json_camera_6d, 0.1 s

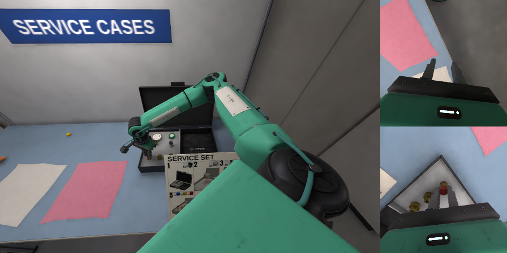R -231 154 694, 0 73 68, -90 -29 31, 19. L -590 289 355, 0 72 69, -54 58 -61, 40. Base. Head -40 43. Camera 666, 0 -73 -68
{"right": {"position": [-0.231, 0.154, 0.694], "rotation": [-0.427, 0.618, -0.660, -0.904, -0.293, 0.311], "gripper": 0.019}, "left": {"position": [-0.590, 0.289, 0.355], "rotation": [0.844, 0.372, -0.387, -0.536, 0.580, -0.613], "gripper": 0.040}, "base": [0.000, 0.000, 0.000], "head": [-0.700, 0.751]}

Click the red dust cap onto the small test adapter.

{"right": {"position": [-0.231, 0.156, 0.696], "rotation": [-0.427, 0.621, -0.657, -0.904, -0.294, 0.311], "gripper": 0.011}, "left": {"position": [-0.590, 0.289, 0.355], "rotation": [0.844, 0.372, -0.387, -0.536, 0.580, -0.613], "gripper": 0.040}, "base": [0.000, 0.000, 0.000], "head": [-0.700, 0.751]}
